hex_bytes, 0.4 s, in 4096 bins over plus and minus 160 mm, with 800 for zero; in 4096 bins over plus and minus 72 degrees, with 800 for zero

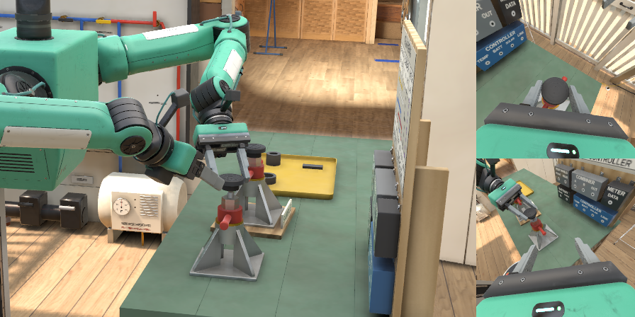R -56 424 1331, 52 58 63, 77 0 -64, 78. L 1 492 1553, 23 65 -73, -95 0 -30, 54. Camera 1559, 1 28 96, 100 -3 0

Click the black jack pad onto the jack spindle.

8037F88008008008004A376480389A8008008009D0
